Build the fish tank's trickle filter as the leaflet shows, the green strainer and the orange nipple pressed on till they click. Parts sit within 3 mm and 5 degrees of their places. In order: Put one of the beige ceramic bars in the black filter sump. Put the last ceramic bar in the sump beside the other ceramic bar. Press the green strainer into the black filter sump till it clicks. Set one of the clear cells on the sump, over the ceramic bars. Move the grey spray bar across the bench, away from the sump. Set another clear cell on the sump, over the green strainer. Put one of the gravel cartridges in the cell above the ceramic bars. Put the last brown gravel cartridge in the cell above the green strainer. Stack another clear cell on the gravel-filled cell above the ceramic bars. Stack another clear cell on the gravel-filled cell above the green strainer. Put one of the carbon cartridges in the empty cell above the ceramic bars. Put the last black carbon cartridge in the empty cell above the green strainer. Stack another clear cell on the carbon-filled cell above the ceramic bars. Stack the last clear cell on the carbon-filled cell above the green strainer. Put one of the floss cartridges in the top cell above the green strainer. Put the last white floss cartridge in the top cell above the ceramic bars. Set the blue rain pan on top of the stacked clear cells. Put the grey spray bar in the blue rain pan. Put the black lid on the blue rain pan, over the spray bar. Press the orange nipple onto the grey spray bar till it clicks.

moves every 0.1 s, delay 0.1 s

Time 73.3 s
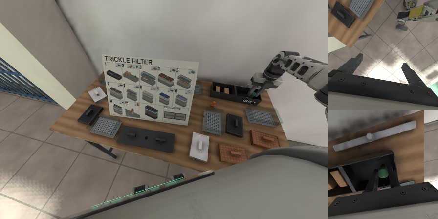C554 R631617361501600500596499471026e609543295 L392558261500600500525500403110e379511191 E485554

R500506500
R500503500
hold
hold
R500505500
R500507500
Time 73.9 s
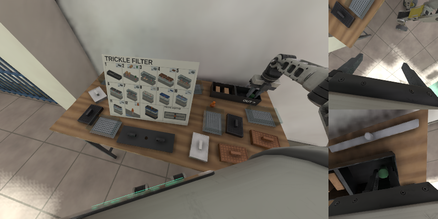C554 R631619361500600500596500471026e608545296 L392558261500600500525500403110e379511191 E485554

R500511500
R500513500
R500514500
hold
R500511500
